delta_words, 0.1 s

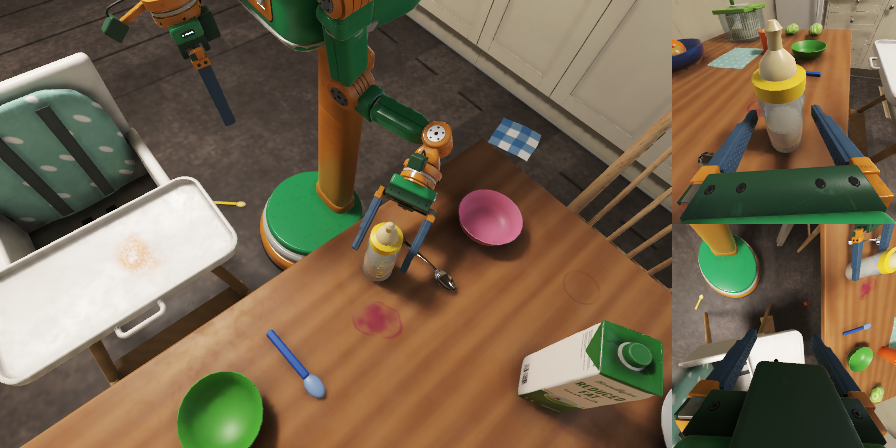R -167 467 484, 22 96 -16, 41 -24 -88, 80. L 102 628 298, -44 38 -81, -88 -1 47, 80. Camera 690, 3 87 49, 100 -4 0

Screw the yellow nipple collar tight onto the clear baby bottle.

R away 1 L right 13 up 12 away 23 tipaway 0
